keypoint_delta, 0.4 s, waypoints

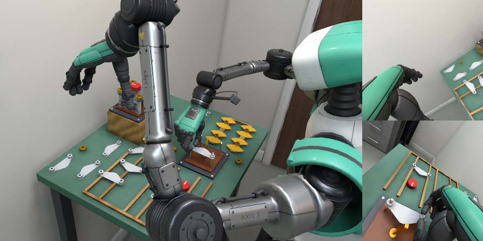R 85 654 789, 4 100 -5, -57 -2 -82, 3, tips 18 33 107, 19 58 108, 6 44 68, -10 41 60, -21 40 55. L -122 338 558, 0 100 0, 88 0 -48, 96, tips 15 12 123, 21 -106 124, 4 -106 125, -13 -107 122, -28 -104 102. Base. Camera 709, 5 57 82, 100 -8 0

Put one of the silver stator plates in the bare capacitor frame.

R500530501498500496503500504t500501499i501496498m500500500r500500500l500500500 L500500501500500498500500498 B500500500
